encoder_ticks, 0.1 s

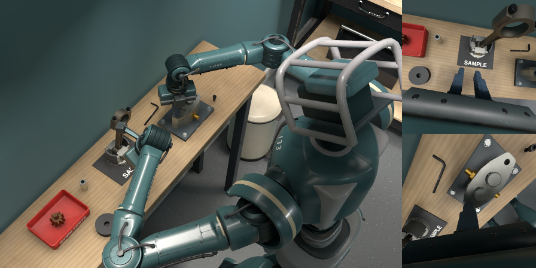R joints 83 9 -86 70 -98 90 94, 519 -1 84, 1 1 -100, -54 -84 -1, 0. L joints 75 61 -71 125 -118 86 63, 460 239 147, 47 1 -88, 3 -100 0, 22. Torso joints 427. Base. Camera -155 707 1320, 37 -46 -81, -74 -67 4
2996,2146,1075,2846,938,3077,3118,0,2902,2747,1235,3476,709,3023,2768,22,427,0,0,2048

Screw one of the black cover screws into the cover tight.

2974,2139,1065,2826,927,3060,3183,0,2902,2744,1235,3467,711,3022,2762,22,426,0,0,2048
